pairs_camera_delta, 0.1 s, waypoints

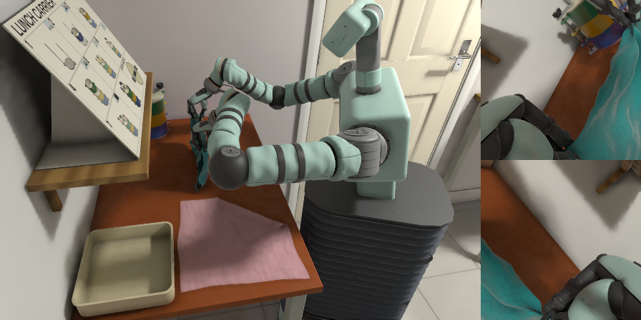R -156 -151 1226, -8 81 58, -96 9 -25, 0, tips 12 28 106, 17 39 105, 3 41 105. L -121 -40 1077, -8 81 58, 96 22 -16, 0, tips 12 -30 105, 17 -42 105, 3 -40 106. Base. Camera 753, 1 -80 -59

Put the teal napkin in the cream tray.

R: position x=+45 y=+32 z=+35 rotation rx=-1.2 ry=-2.2 rz=+3.1 grip=+1 thumb thumb_x=+1 thumb_y=+12 thumb_z=-4 index index_x=-1 index_y=-5 index_z=-2 middle middle_x=+1 middle_y=-4 middle_z=-2 | L: position x=+45 y=+31 z=+34 rotation rx=-1.0 ry=-1.5 rz=+3.7 grip=+1 thumb thumb_x=+1 thumb_y=-10 thumb_z=-3 index index_x=-1 index_y=+6 index_z=-3 middle middle_x=+1 middle_y=+3 middle_z=-2 | base forward=+0 left=+0 turn_left=+0.0
